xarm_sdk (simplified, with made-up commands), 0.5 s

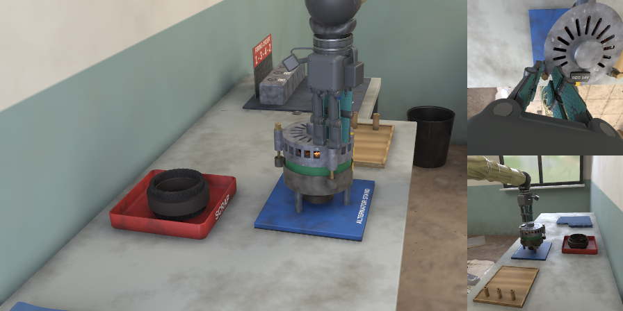R 731 -47 946, 0 -1 -100, -62 -79 1, 20. Camera 893 836 1318, 1 -91 -41, -100 2 -6
arm.set_servo_cartesian([730.8, -47.4, 946.4, 179.6, -0.2, -38.1])
arm.set_gripper_position(152)

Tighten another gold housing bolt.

arm.set_servo_cartesian([731.0, -47.4, 945.6, 180.0, 0.1, 22.6])
arm.set_gripper_position(156)
